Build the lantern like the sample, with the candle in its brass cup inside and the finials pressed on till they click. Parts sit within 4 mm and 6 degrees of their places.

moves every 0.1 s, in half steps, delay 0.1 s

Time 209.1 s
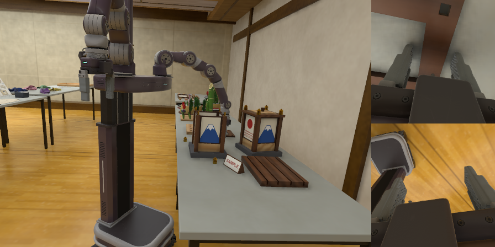C512 R426529440500600501456501410094e423418484 L572613651500600500503500400062e535497638

L498498501500500500460
L498498501500500500460
L498498501500500500460
L498498501500500500490
L498498501500500500490
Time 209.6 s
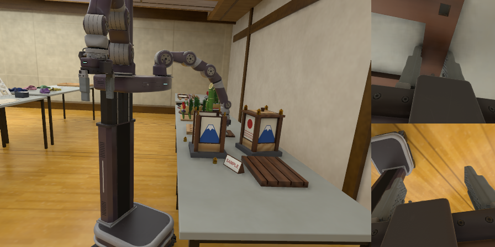C512 R426529441500600501456501410094e423418484 L572613651500600500503500400036e535498638

L497498499500500500490
hold
L498498501
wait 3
L498478501
L497454499
L493432490
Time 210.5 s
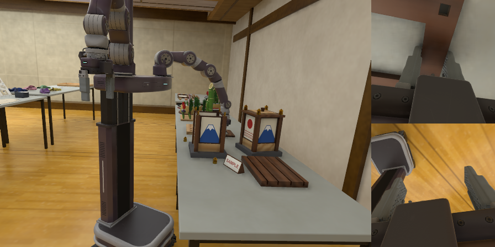C512 R426529441500600501456501410094e423418484 L572611651500600500503500400035e535496638

L487420477
L478418457
L470424441
L465428430
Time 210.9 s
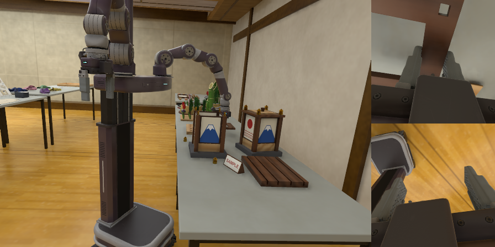C512 R426529441500600501456501410094e423418484 L569596646501600500503500400035e535477635

L463430427
L461432426
L461432426498500501500
L461432428
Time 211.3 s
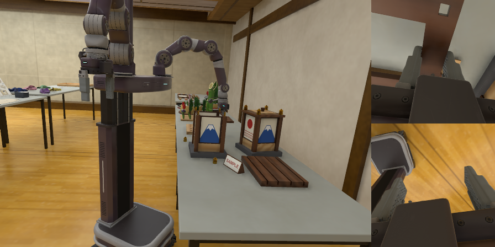C512 R426529440500600501456501410094e423418484 L562580630501600501503501400035e533459625

L463432427
L462434425
L463434427
L461434428498498501500
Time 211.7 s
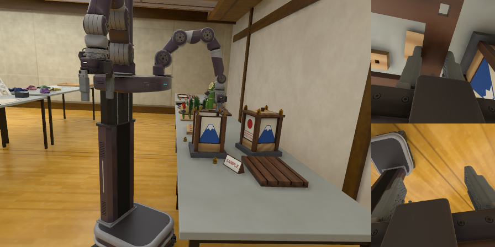C512 R426529440500600501456501410094e423418484 L554566614501600501503501400035e526444614

L461432428
L462432425
L462436425
L460450419
